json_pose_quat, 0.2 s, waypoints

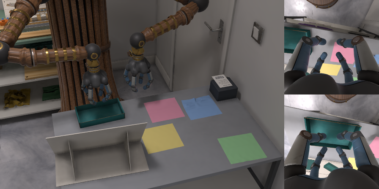R 502 -118 116, -1 0 -100, 71 71 0, 55, tips 0 -38 179, 37 0 178, 0 37 179, -37 0 178. L 502 121 116, 0 0 -100, -70 71 0, 55, tips 0 37 178, 38 0 179, 0 -37 178, -37 0 179. Base. Camera 1909 -543 1296, -70 34 -62, 44 90 -1
{"right": {"position": [0.502, -0.118, 0.116], "rotation": [0.002, -0.382, -0.924, 0.001], "gripper": 0.055, "thumb": [0.000, -0.038, 0.179], "index": [0.037, 0.000, 0.178], "middle": [0.000, 0.037, 0.179], "ring": [-0.037, 0.000, 0.178]}, "left": {"position": [0.502, 0.121, 0.116], "rotation": [0.002, 0.380, -0.925, -0.001], "gripper": 0.055, "thumb": [0.000, 0.037, 0.178], "index": [0.038, 0.000, 0.179], "middle": [0.000, -0.037, 0.178], "ring": [-0.037, 0.000, 0.179]}, "base": [0.000, 0.000, 0.000]}

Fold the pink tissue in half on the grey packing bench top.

{"right": {"position": [0.503, -0.118, 0.115], "rotation": [0.002, -0.382, -0.924, 0.002], "gripper": 0.054, "thumb": [0.000, -0.037, 0.178], "middle": [0.000, 0.037, 0.178]}, "left": {"position": [0.503, 0.121, 0.115], "thumb": [0.000, 0.038, 0.178], "ring": [-0.038, 0.000, 0.179]}, "base": [-0.017, 0.004, 0.059]}
